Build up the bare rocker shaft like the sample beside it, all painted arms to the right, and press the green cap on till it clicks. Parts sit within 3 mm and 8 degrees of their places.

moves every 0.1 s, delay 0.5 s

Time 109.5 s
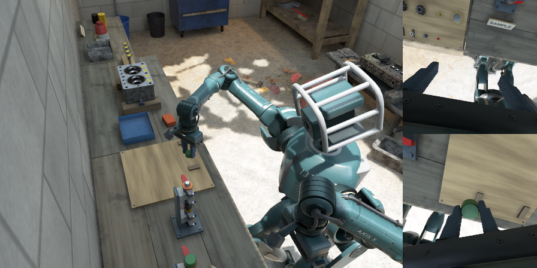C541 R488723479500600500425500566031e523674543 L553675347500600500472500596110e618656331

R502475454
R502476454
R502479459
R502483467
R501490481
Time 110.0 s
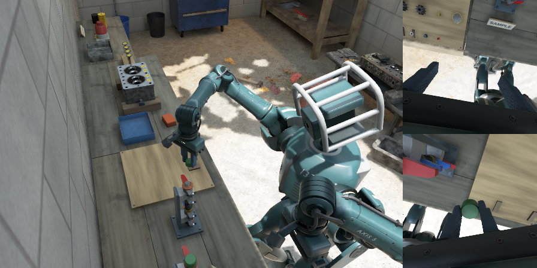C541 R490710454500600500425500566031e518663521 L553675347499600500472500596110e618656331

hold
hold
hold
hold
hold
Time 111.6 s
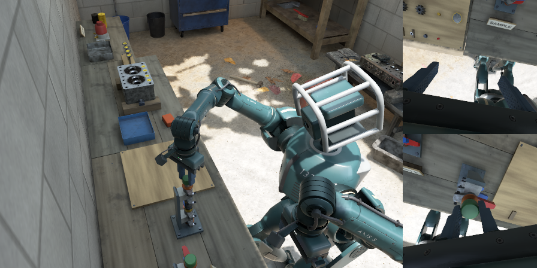C541 R488701427500600500425500566031e516661496 L553675347499600500472500596110e618656331

R500499500
R500491500e505494498
R500483500
R501486500
hold
hold
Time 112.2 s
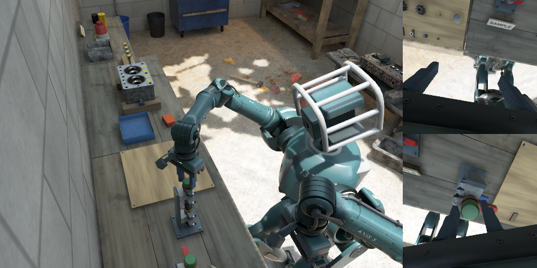C541 R488704427500600500425500566039e516662496 L553675347499600500472500596110e618656331

R500500500500501500476
hold
R499500500500500500500
hold
hold
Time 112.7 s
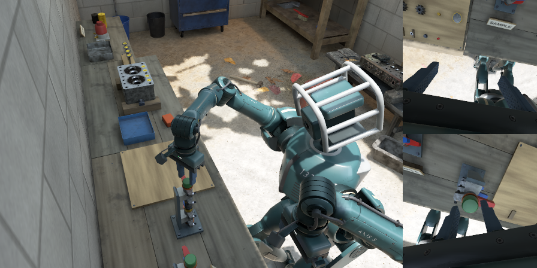C541 R488699427500600500425500566039e518659495 L553675347499600500472500596110e618656331

hold
R501501500
R501506500
R500511500
R499514500
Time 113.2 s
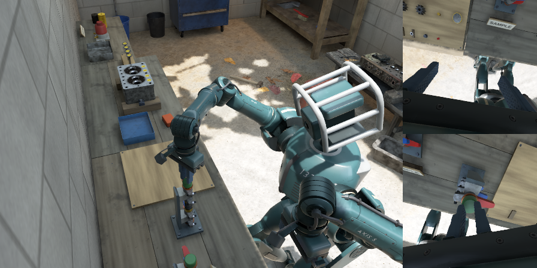C541 R488699427500600500425500567015e518659495 L553675347499600500472500596110e618656331

R499518500
R499519500
hold
R499512500
R499506500
R499501500
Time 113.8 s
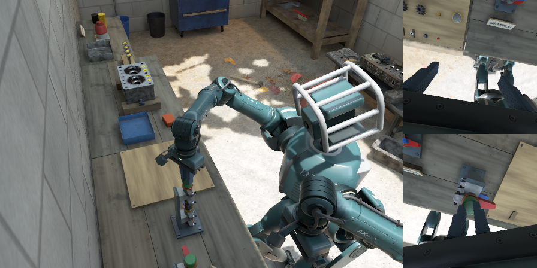C541 R488701427499600499425500567015e517660496 L553675347499600500472500596110e618656331

R499496500500500500524
R499495500
hold
hold
hold
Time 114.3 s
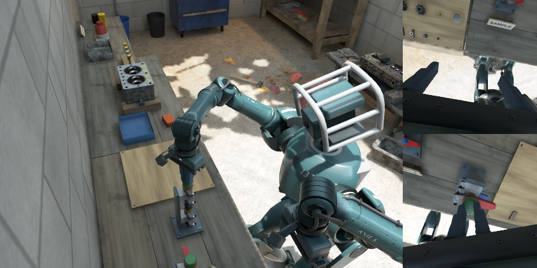C541 R488701427500600500425500567015e517660496 L553675347499600500472500596110e618656331

hold
R500501500
R500508500
R501514500
R501511500
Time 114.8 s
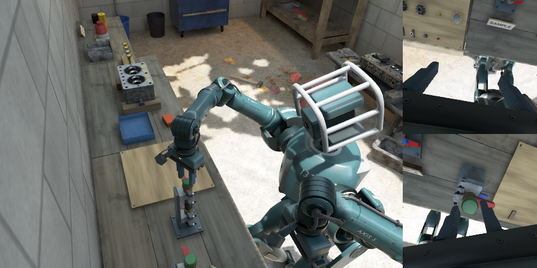C541 R488700427500600500425500567039e517660495 L553675347499600500472500596110e618656331

R500504500
hold
R500500501500500500461
hold
R500500500
hold
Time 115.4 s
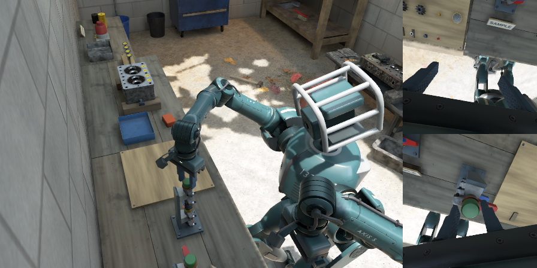C541 R488704427500600500425500567039e516661496 L553675347499600500472500596110e618656331

hold
hold
R500500500500500500509
hold
R500499500
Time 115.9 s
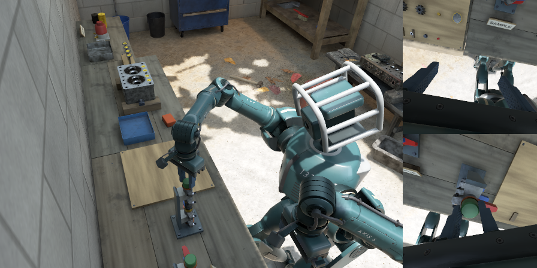C541 R488704427500600500425500567031e516661497 L553675347499600500472500596110e618656331

R500497500
R500495500
R500494500500500500509
hold
R500498500
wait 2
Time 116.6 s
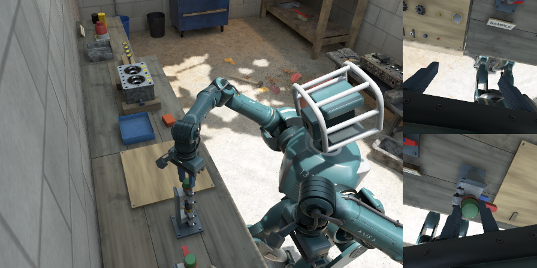C541 R488703427500600500425500567032e517661496 L553675347500600500472500596110e618656331

R500499500500500500512
hold
hold
hold
R500498500
R500487500
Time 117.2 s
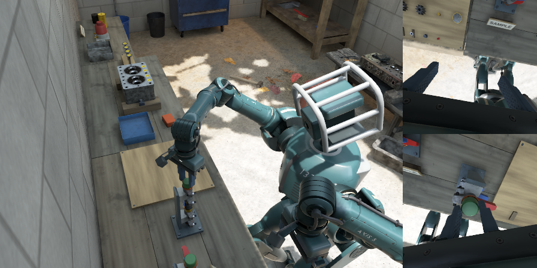C541 R488702427500600500425500567036e517660496 L553675347499600500472500596110e618656331

R503476502498500502536
R511474510494500505500
R518478519490500509500
R522485523488500511500e514489554
R524490522487500511500e515494554
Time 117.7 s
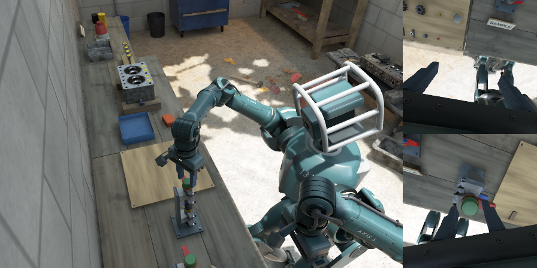C541 R488701427500600500425500567044e517660496 L553675347500600500472500596110e618656331

R524492521488500510500e515499551
R522492522488500510500
R521493520489500510500
R518495517490500508500
R511497510494499504500
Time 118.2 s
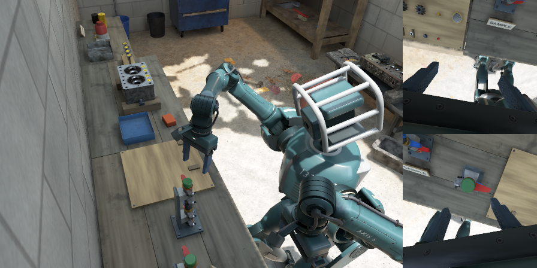C541 R498689436484597482425500567080e524654517 L553675347499600500472500596110e618656331

hold
R500500500501500500500
hold
hold
hold
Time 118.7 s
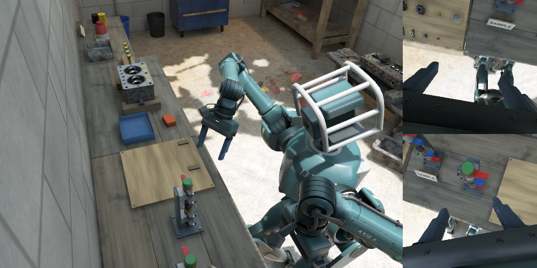C541 R508686446469588464425500566080e531657538 L553675347499600500472500596110e618656331

hold
hold
hold
hold
hold
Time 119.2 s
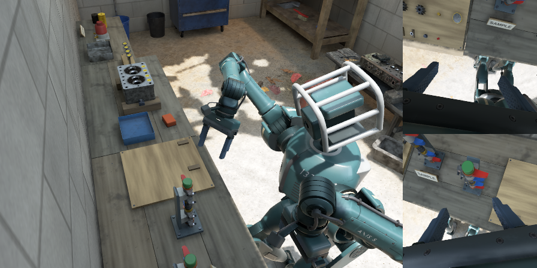C541 R508686446469588465425500566080e531657537 L553675347499600500472500596110e618656331

hold
hold
hold
hold
hold
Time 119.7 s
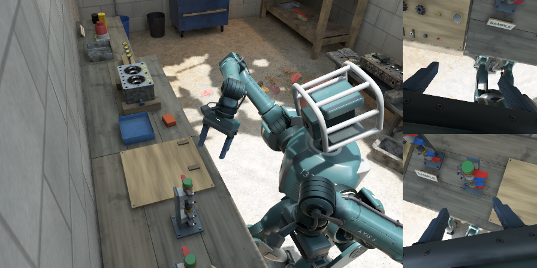C541 R508686446469588465425500566080e531657537 L553675347499600500472500596110e618656331

done
